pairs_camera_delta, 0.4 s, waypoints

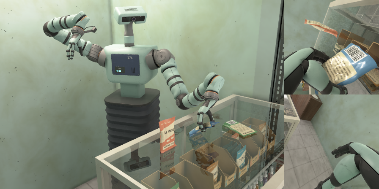R -342 -201 1344, 4 95 31, -35 30 -89, 81, tips 13 -10 103, 18 89 104, 3 90 105. L 278 139 1100, 24 97 3, 76 -20 62, 57, tips 12 -3 104, 17 -71 105, 4 -73 105. Camera 530, -3 -95 -31

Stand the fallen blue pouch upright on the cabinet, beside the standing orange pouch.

R: position x=+0 y=+0 z=+0 rotation rx=-0.1 ry=+0.0 rz=+0.0 | L: position x=-16 y=-23 z=+10 rotation rx=-11.9 ry=+4.2 rz=-9.9 grip=-4 thumb thumb_x=+0 thumb_y=-3 thumb_z=+0 index index_x=+0 index_y=+2 index_z=+0 middle middle_x=+0 middle_y=+0 middle_z=+0
